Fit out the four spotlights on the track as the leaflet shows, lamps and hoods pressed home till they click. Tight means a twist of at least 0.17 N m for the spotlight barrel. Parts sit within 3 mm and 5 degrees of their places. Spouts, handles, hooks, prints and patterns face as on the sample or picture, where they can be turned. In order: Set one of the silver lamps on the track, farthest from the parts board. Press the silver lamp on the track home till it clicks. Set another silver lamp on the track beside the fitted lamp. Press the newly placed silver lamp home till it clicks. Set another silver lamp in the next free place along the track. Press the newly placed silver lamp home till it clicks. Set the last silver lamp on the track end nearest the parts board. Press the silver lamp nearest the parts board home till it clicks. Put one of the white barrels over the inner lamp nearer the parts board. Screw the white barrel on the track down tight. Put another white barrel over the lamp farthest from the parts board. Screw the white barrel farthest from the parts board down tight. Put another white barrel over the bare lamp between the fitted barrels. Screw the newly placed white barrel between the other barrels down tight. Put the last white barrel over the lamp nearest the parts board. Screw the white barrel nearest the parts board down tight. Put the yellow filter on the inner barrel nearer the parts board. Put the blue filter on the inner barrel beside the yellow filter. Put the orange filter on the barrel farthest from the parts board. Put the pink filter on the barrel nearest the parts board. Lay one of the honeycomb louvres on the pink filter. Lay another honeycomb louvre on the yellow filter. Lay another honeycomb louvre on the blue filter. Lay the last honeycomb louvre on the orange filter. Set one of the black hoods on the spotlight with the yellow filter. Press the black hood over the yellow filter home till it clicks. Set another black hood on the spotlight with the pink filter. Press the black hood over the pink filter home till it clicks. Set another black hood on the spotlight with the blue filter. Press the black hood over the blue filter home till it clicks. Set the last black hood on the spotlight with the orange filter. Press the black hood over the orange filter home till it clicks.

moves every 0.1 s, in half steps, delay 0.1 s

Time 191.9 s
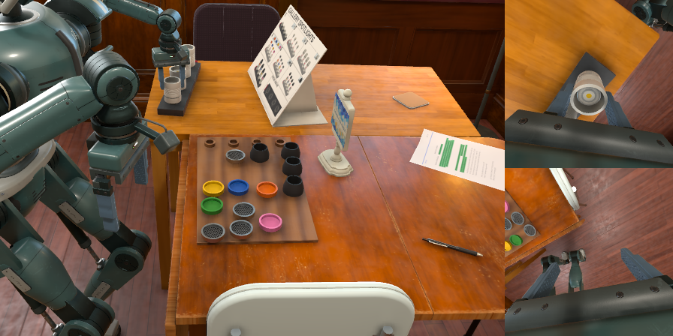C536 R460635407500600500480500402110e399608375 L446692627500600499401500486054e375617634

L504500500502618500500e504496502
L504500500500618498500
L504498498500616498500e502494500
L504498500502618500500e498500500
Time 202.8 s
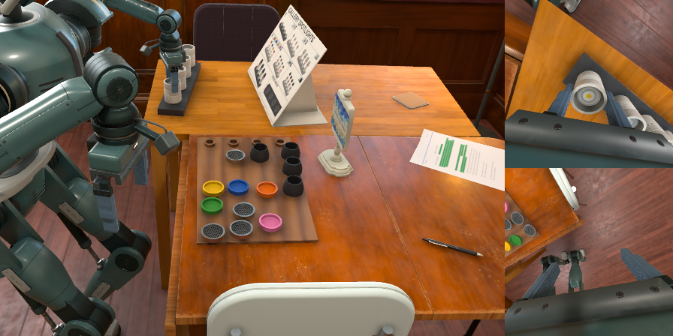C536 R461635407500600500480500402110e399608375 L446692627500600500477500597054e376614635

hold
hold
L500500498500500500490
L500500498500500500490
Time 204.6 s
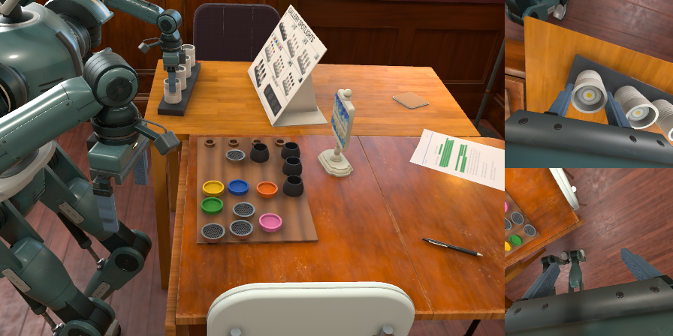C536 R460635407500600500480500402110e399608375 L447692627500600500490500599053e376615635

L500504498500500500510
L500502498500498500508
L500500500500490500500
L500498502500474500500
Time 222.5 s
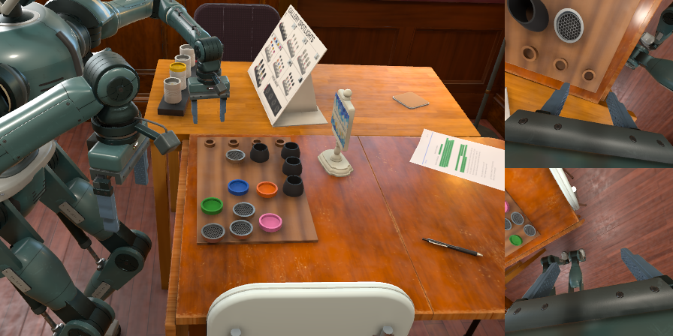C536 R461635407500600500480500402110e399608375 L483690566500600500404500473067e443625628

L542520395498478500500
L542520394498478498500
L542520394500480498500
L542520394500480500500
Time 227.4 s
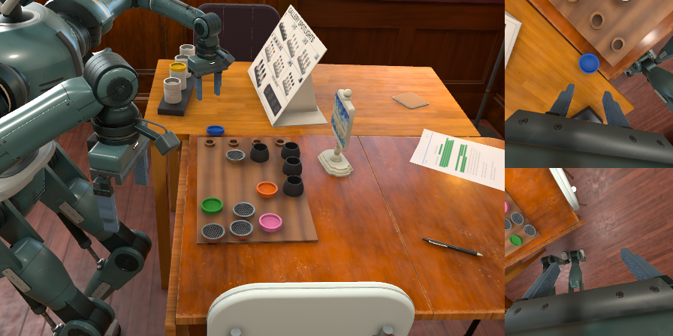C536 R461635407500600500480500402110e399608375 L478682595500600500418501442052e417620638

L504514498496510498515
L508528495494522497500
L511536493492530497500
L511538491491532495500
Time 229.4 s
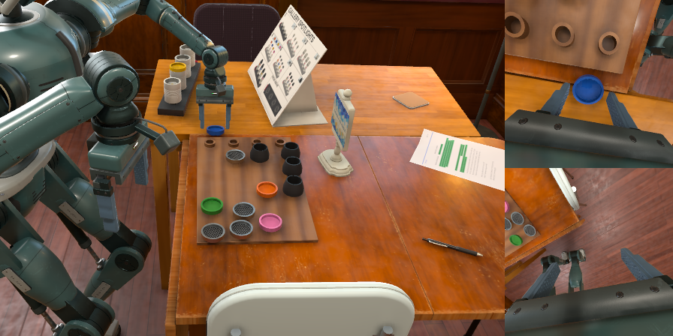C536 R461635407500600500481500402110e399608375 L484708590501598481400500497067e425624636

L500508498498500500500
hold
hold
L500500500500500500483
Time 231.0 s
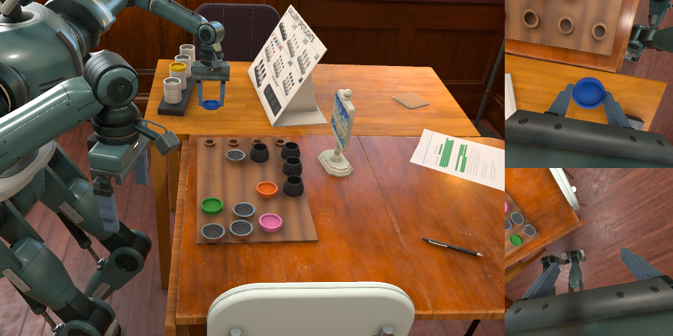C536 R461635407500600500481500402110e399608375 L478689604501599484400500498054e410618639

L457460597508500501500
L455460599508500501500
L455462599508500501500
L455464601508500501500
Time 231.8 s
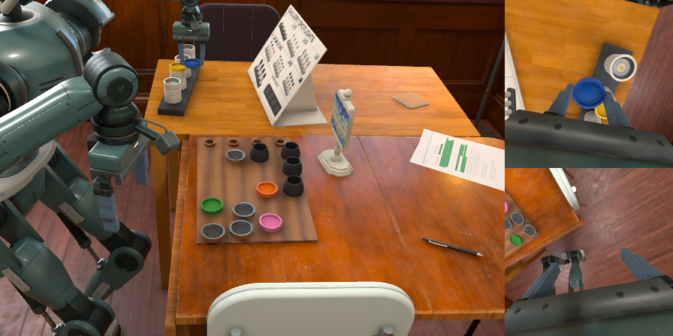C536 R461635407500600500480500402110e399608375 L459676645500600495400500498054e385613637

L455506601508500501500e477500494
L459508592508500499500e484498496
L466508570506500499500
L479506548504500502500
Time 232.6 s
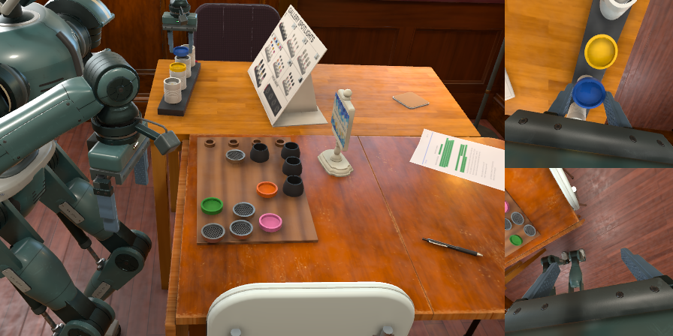C536 R461635407500600500480500402110e399608375 L449678667500600500400500498054e381613636

hold
hold
L502500498
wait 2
L502500500
hold
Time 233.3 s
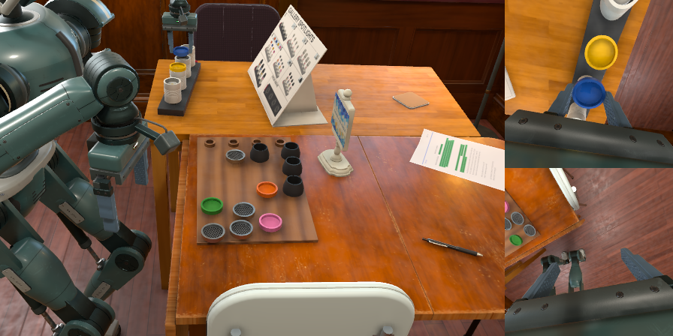C536 R461635407500600500481500402110e399608375 L449678666500600500400500498054e382613636

hold
L499502512
L498504526
L499506534
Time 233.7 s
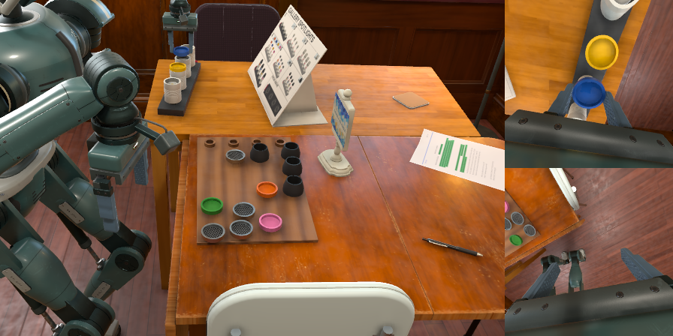C536 R461635407500600500481500402110e399608375 L449678668500600500400500498054e383613637

L499508534
L500508524
L499510514
L499512506
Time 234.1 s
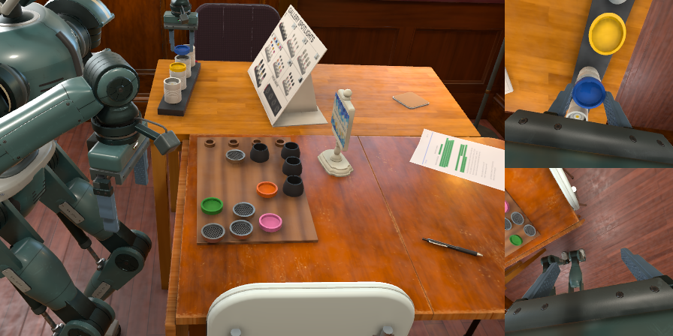C536 R461635407500600500481500402110e399608375 L449680674500600500400500498054e385614637

L500516502
L500516500
L500516500
L500514500
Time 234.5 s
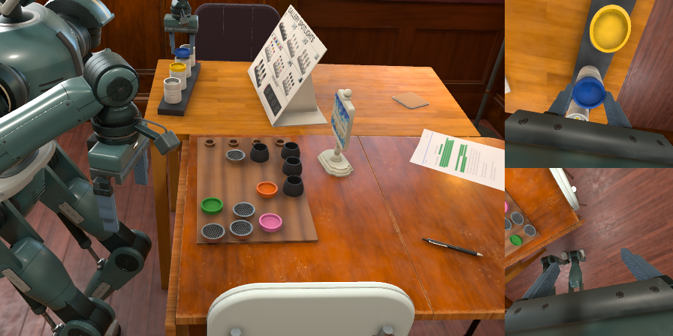C536 R461635407500600500480500402110e399608375 L449683674500600500400500498054e386614637

L502510500
hold
L500504500
hold
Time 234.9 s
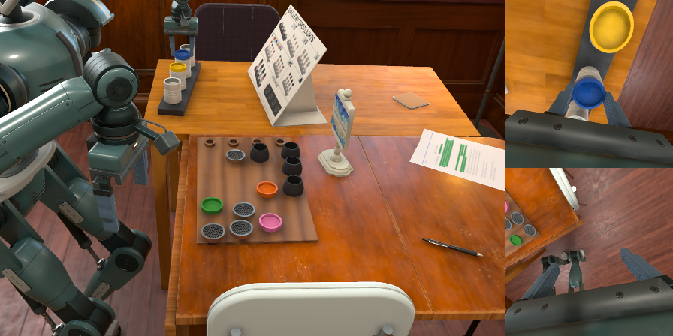C536 R461635407500600500481500402110e399608375 L449684674500600500400500498054e386614637

hold
L500502500498500500513
L500498498
L502484496
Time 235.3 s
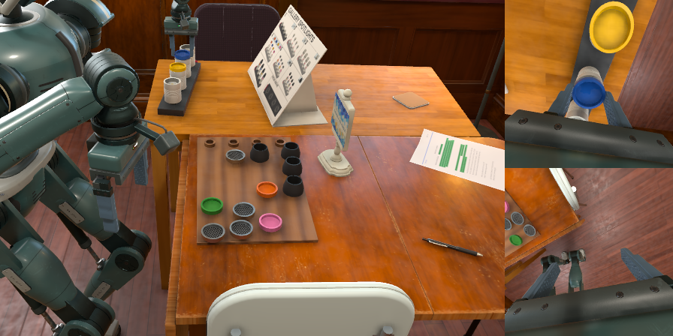C536 R461635407500600500480500402110e399608375 L449685674500600500400500498060e386614637

L507468489500498500500
L518464462500494500500
L532470433500490500500
L540484412500486500500e500500500
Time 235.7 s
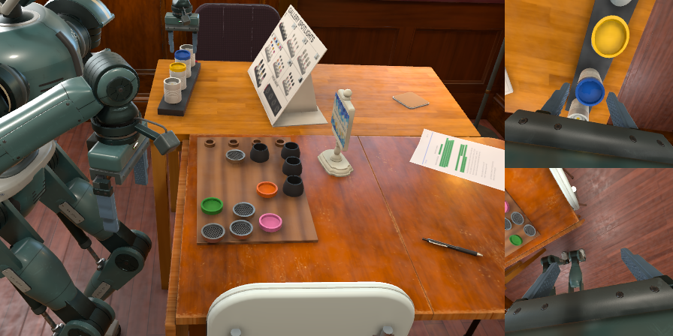C536 R461635407500600500480500402110e399608375 L452679669500600500400500495067e385613637

L545496403500484500500e510506503
L547502399500484500500
L546504397500484500500
L546506397498484500500
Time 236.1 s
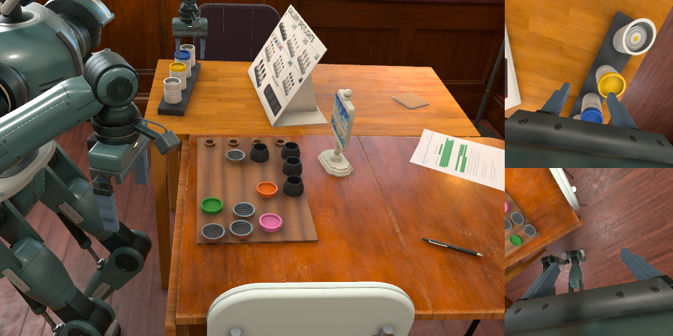C536 R461635407500600500481500402110e399608375 L461678649500600501401500484067e389613638

L548508397498484500500
L547510399498482500500
L547512399498482498500
L545514399498484498500
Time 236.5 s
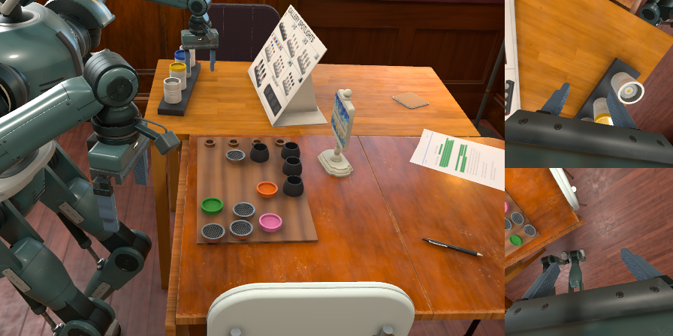C536 R461635407500600500481500402110e399608375 L471679628499600500404500472067e400615639

L547514399500484500500
L546514397500482500500
L546514397498482500500
L546514397498484500500
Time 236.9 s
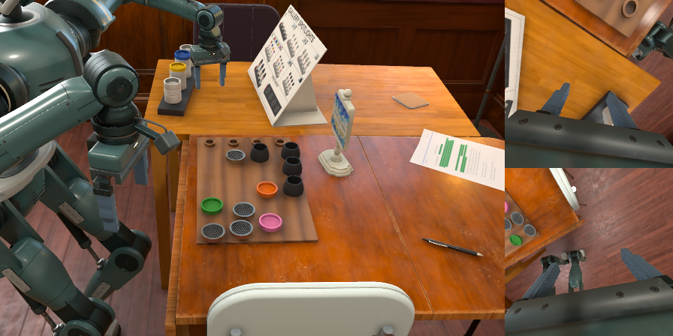C536 R461635407500600500481500402110e399608375 L480682606500600501408500461067e416619638

L547514399498484500500
L547516399500484498500
L545514399500482498500e591518463
L545514399500482500500e592520453
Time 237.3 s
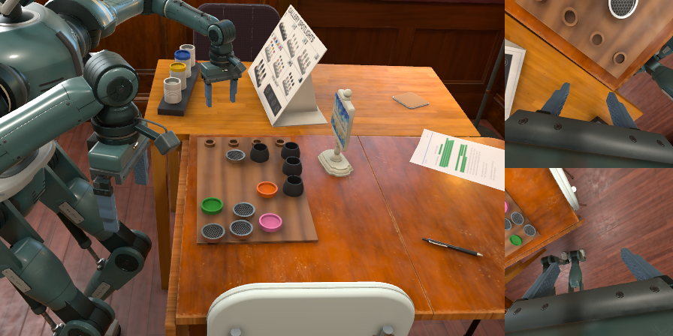C536 R461635407500600500480500402110e399608375 L490686585500600500413500450067e436625632

L547512399498484500500e591518445
L546516397498484500500e585524440
L547514399500484498500e582518432
L544516397500484500500e577522424
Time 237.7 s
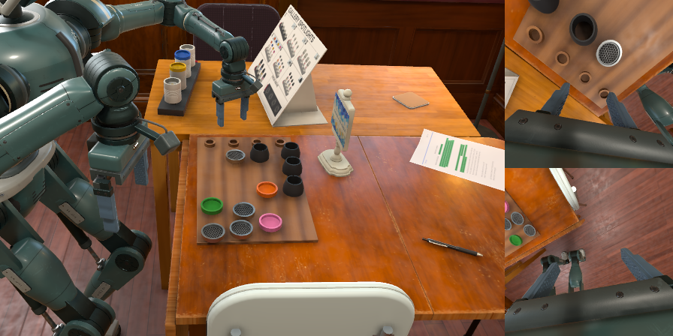C536 R461635407500600500481500402110e399608375 L500688564500600500420500440067e454629619

L545514399500484500500e571518421
L547514399498482500500
L547512399498482498500
L545512401500484498500
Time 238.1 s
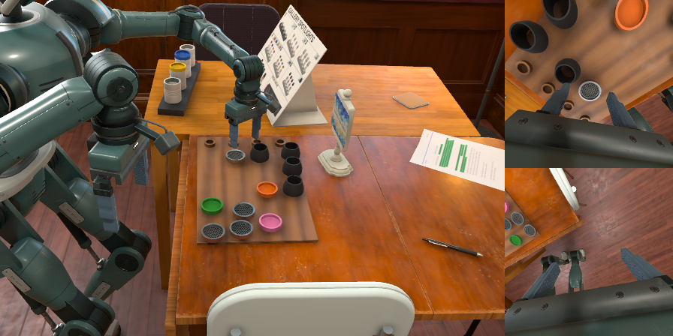C536 R461635407500600500480500402110e399608375 L510692543499600500428499430067e468633601

L545514401500484498500
L543516403500484498500
L540514412500486500500
L532512433500490500500
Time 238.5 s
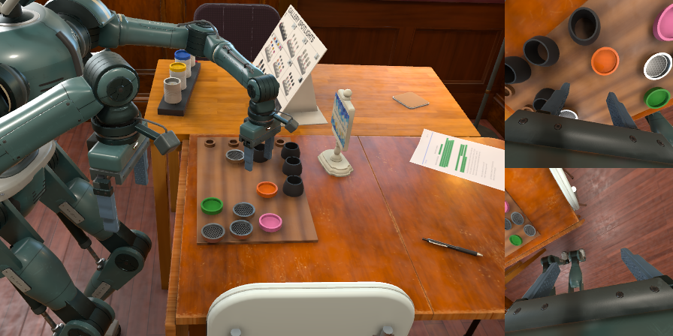C536 R461635407500600500480500402110e399608375 L519695523500600500437500422067e476636580

L522508456500494498500
L510504479498496498500
hold
L502500500
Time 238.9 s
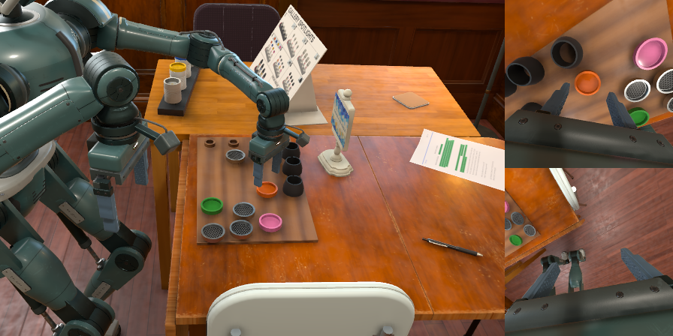C536 R461635407500600500481500402110e399608375 L522696514499600500441500420067e477636573

hold
hold
L502510504
L503522506502500498500
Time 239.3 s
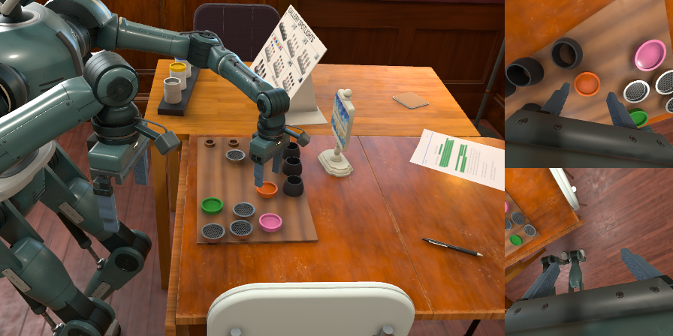C536 R461635407500600500481500402110e399608375 L523696514500600499440499420067e477637573

L503536506e500508496
L500542500
L500538500
L500530500
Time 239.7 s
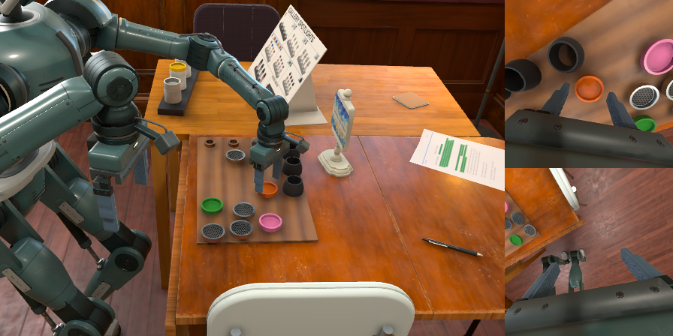C536 R461635407500600500480500402110e399608375 L523704515500600500441501420067e477639572

L500516500
hold
L500500500
hold
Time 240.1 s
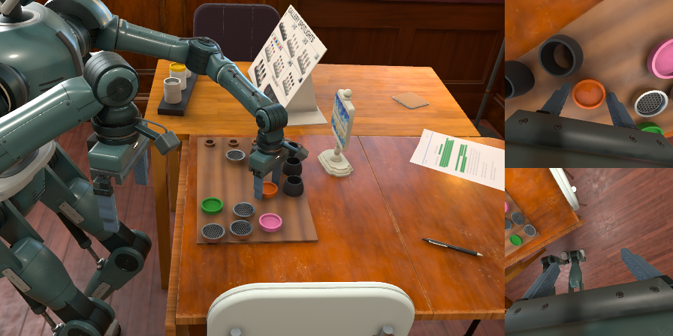C536 R461635407500600500481500402110e399608375 L523707515501600500441501420067e476640572

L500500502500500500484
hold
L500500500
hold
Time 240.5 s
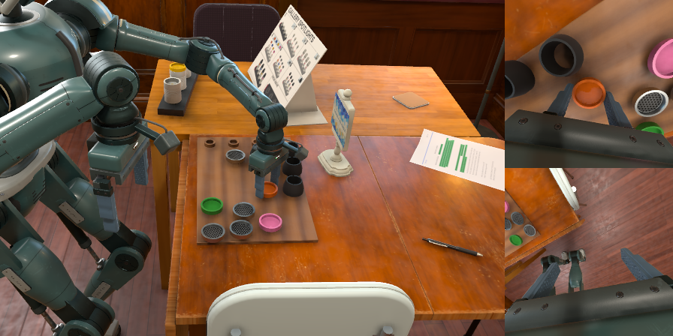C536 R461635407500600500480500402110e399608375 L523707515501600500441501420054e476640572

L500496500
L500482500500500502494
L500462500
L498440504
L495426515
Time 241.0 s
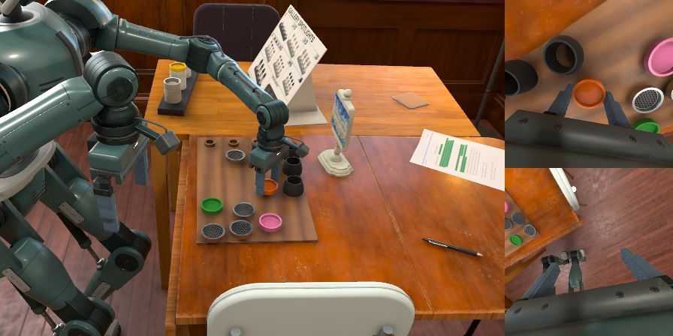C536 R461635407500600500480500402110e399608375 L523701515500600500441500420054e477637573

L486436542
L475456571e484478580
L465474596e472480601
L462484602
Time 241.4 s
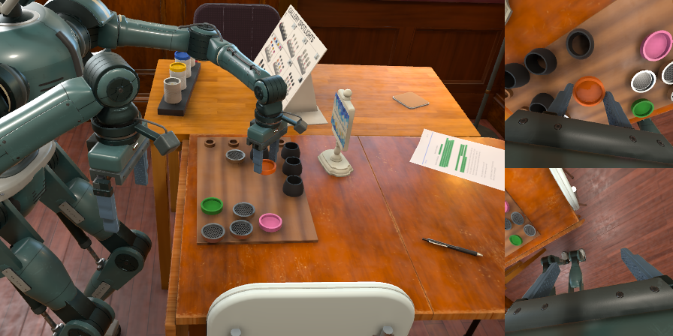C536 R461635407500600500481500402110e399608375 L519690526500600500440500420049e474632588

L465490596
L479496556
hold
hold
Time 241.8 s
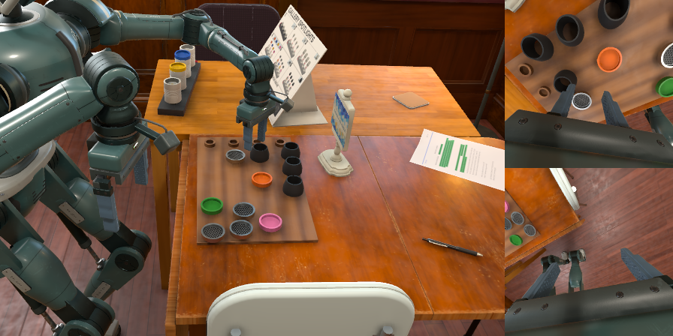C536 R460635408500600500481500402110e399608375 L513688541500600500441500420048e468631601

L503508490500500500518
L506516479
L512528463
L515536450
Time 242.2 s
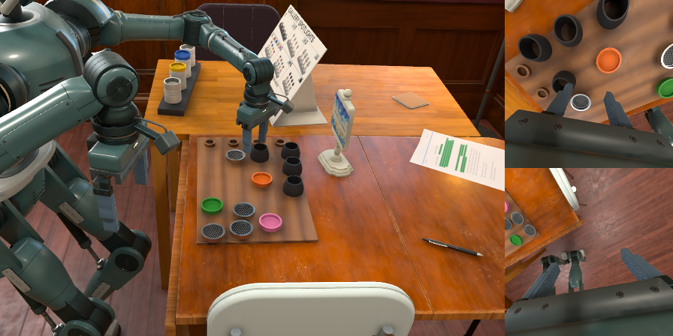C536 R461635408500600500480500402110e399608375 L514690538500600500441500420066e470633597

L517540444
L517538446
L514530456
L509520473
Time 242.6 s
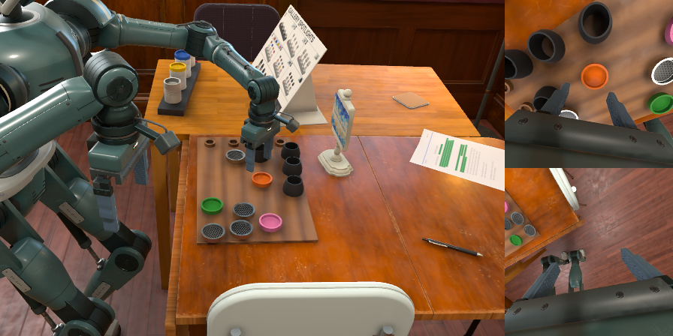C536 R461635407500600500481500402110e399608375 L518698527500600500441500420066e474637586

L505510487
hold
hold
hold
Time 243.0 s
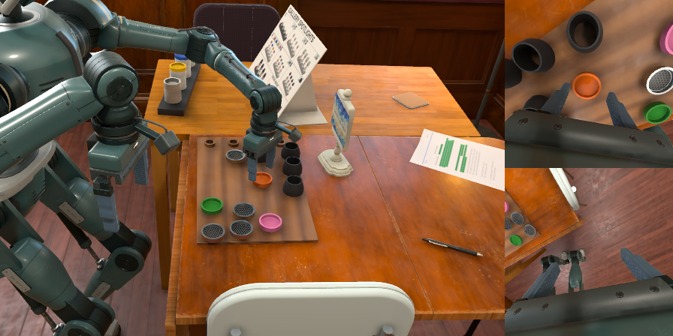C536 R461635407500600500481500402110e399608375 L519700525500600500441500420066e474638584

hold
L504512502
L506526503
L506534503
L502532502
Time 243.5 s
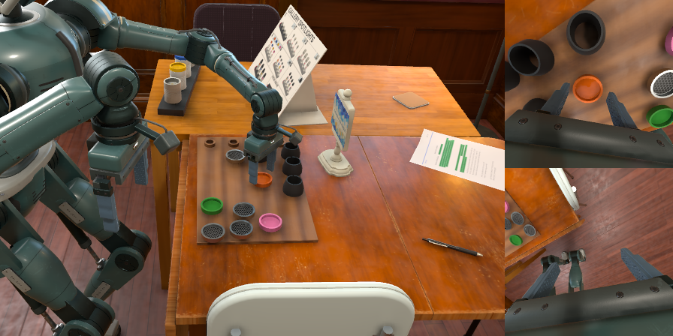C536 R461635407500600500481500402110e399608375 L520704525500600500441500420066e474640583

L500520500
hold
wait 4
L498500502
hold
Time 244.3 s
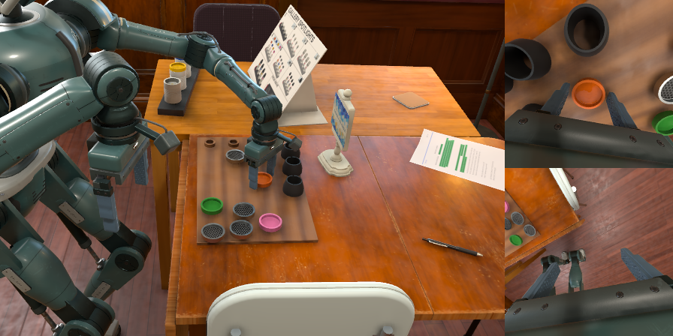C536 R461635407500600500480500402110e399608375 L520707525500600500441500420066e474641583

hold
hold
L500500500500500500493
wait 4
L500500500500500500493
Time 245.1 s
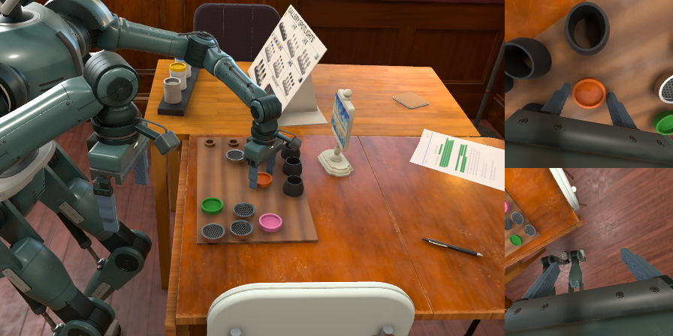C536 R461635407500600500481500402110e399608375 L520707526500600500441500420059e474641583

hold
L500500500500500500493
hold
hold
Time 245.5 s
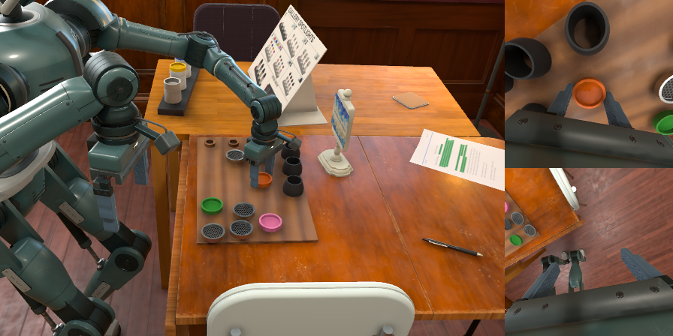C536 R461635407500600500481500402110e399608375 L520707526500600500441500420054e474641583

L500490500
L500470500
L498446504e503468514
L495428515
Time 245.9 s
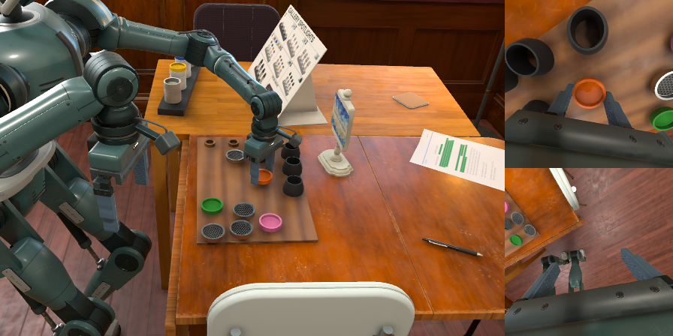C536 R461635407500600500481500402110e399608375 L519701526500600500441500420054e474638585

L486432542
L475452573
L465474598
L460484608
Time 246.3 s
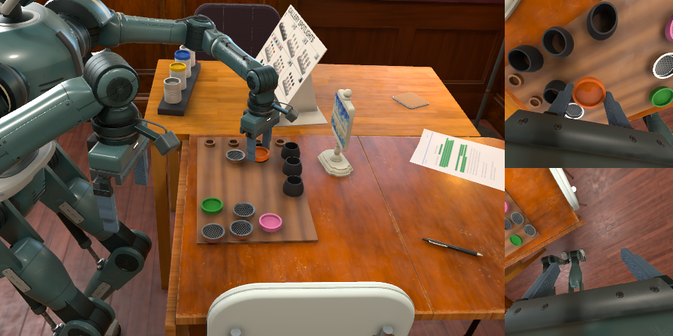C536 R461635407500600500481500402110e399608375 L515690539501600500441500420054e469632599

L458488610
L459488612
L458488610
L458488610
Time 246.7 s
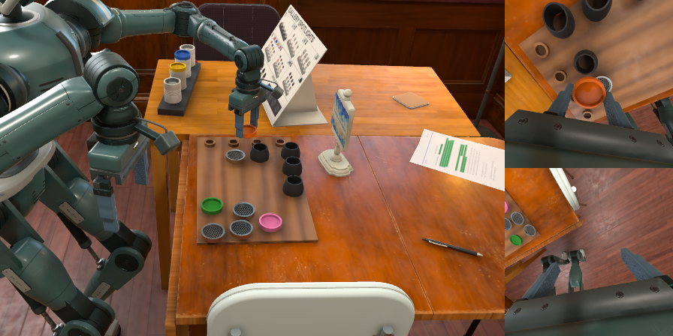C536 R461635407500600500481500402110e399608375 L506687563501600500441500420054e455630618

L459488612
L460488610
L460488610
L460488610
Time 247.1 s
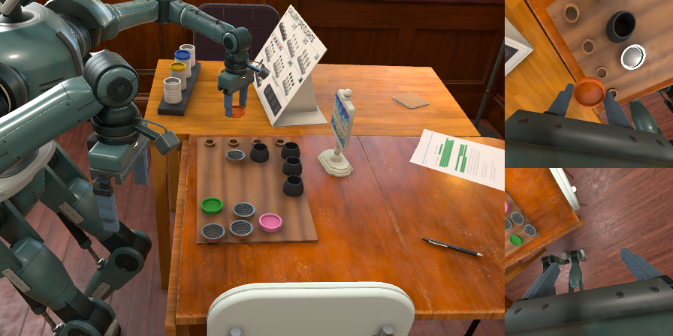C536 R461635407500600500480500402110e399608375 L497685586500600500440500420054e437626631

L458488610
L459488612
L458488610
L461488612
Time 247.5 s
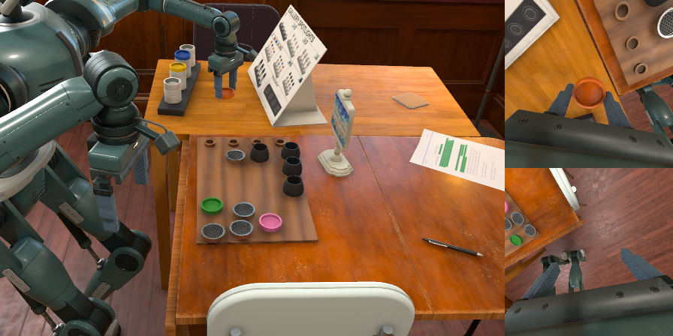C536 R461635407500600500480500402110e399608375 L488682609500600499440500420054e420620637

L460488610e431482513
L458488610e436488508
L458486610502500502500
L458486610
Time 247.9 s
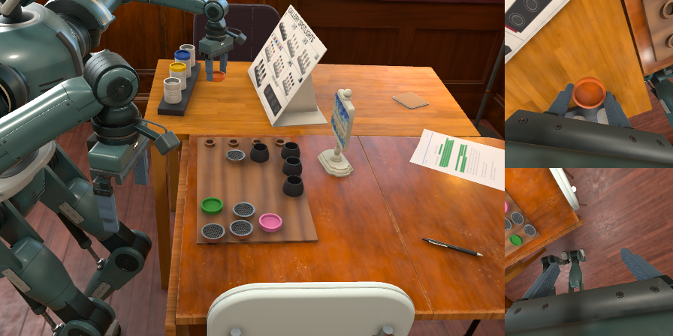C536 R461635407500600500481500402110e399608375 L480680632500600499441500420054e406617639

L458488610
L459488612
L459488612
L458490610
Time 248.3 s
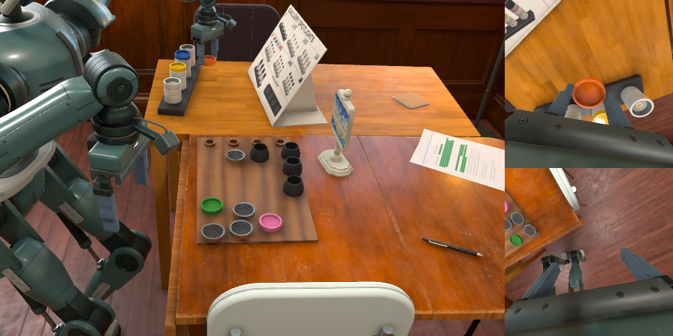C536 R461635407500600500481500402110e399608375 L471677655500600499441499420054e399614639

L458494610e494506501
L458498610
L460502608
L462508604
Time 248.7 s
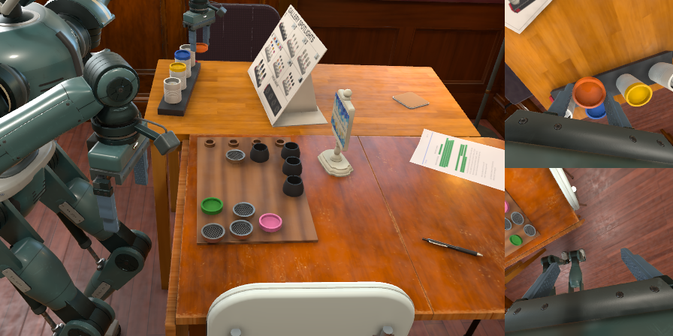C536 R461635407500600500481500402110e399608375 L462676678500600499441499420054e399615639

L466510590
L476510565502500502500
L486506540
hold
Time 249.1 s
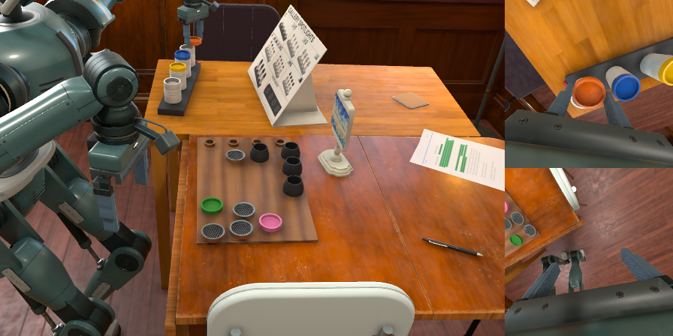C536 R461635407500600500480500402110e399608375 L457678693500600499441499420054e405617639

hold
hold
hold
L491502509
L479506516
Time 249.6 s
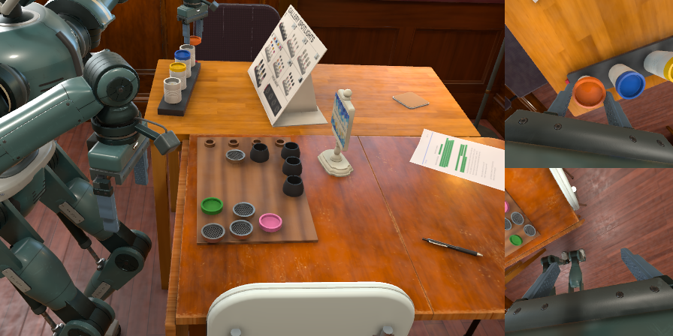C536 R461635407500600500480500402110e399608375 L457678693500600500441500420054e406617639

L474508521
L474510519
L481510514
L489512509502500500500
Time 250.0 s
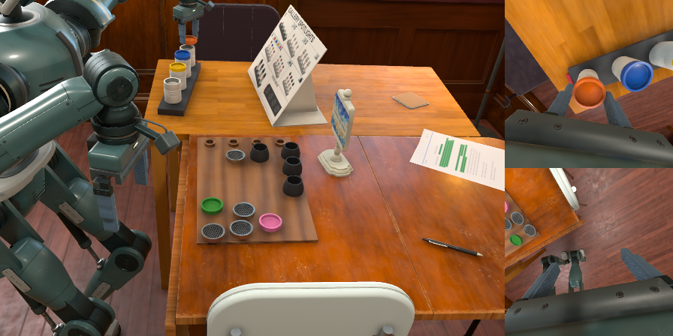C536 R461635407500600500481500402110e399608375 L451680697500600500441500420054e405617639

L496514504
L498518500
L500518500
L500516500
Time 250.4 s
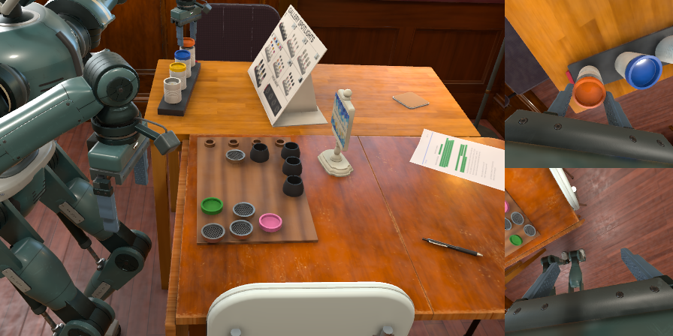C536 R461635407500600500481500402110e399608375 L450683698500600500441500420054e405618639

L500512500
L500510500
hold
L500502500
